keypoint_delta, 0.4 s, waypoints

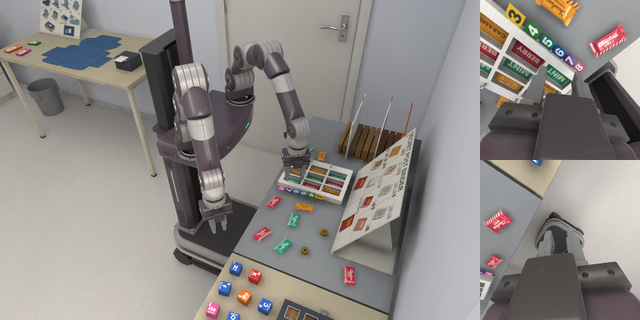R -113 930 728, 0 100 0, -95 0 -31, 24. L 161 939 962, 0 100 1, -100 0 -7, 46. Base. Camera 1016, -3 66 75, 100 5 0

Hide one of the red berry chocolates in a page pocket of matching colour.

R501500501499500499499500499 L437509453507500538488501460 B499500500
